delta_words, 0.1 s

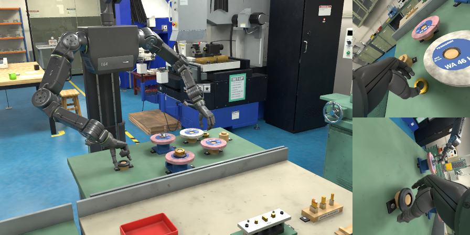R -249 616 1342, 33 91 -24, 58 1 81, 50, tips 13 -3 105, 12 83 106, 5 36 62, -8 34 55, -18 33 50. L 145 596 1717, -2 100 -1, -71 -1 70, 30, tips 13 -18 104, 18 -61 105, 3 -60 105, -11 -61 102, -23 -62 92. Base. Camera 1498, -1 30 95, 100 2 0

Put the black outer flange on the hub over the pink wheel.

R right 0 tipaway 0 close 1t500500500i501499500m500500500r500500499l500500500 L right 1 down 3 away 1 cw 1 tipright 1 open 1t500500500i500499500m500499500l500500500 B500500500
